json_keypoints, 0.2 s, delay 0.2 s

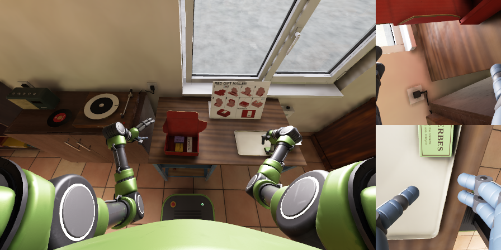R 466 -525 86, -15 -6 -99, -96 -23 16, 47, tips 0 -32 145, 12 31 146, -12 31 146. L 536 247 194, 62 -58 -53, -39 36 -85, 126, tips 0 75 145, 12 -74 147, -12 -74 147. Base. Head 0 58. Camera 102 -1 946, 53 0 -85, 0 -100 0
{"right": {"points": [483.7, -517.4, 204.0, 497.9, -517.0, 80.3, 433.9, -532.1, 90.8], "thumb": [0.0, -32.3, 145.3], "index": [11.5, 31.3, 146.5], "middle": [-11.5, 31.4, 146.4]}, "left": {"points": [461.6, 316.7, 257.5, 507.3, 273.7, 131.9, 564.3, 220.9, 255.7], "thumb": [0.0, 74.9, 145.5], "index": [11.5, -73.8, 146.6], "middle": [-11.5, -74.1, 146.7]}, "base": [0.0, 0.0, 0.000], "head": [0.000, 1.011]}

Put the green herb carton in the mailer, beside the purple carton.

{"right": {"points": [481.8, -584.4, 200.8, 497.8, -582.9, 77.2, 431.7, -590.4, 86.8], "thumb": [0.0, -32.6, 145.3], "index": [11.5, 31.2, 146.5], "middle": [-11.5, 31.7, 146.3]}, "left": {"points": [461.6, 316.3, 257.6, 507.3, 273.4, 132.0, 564.3, 220.5, 255.7], "index": [11.5, -74.0, 146.9], "middle": [-11.5, -74.0, 146.9]}, "base": [0.0, 0.1, 0.000]}
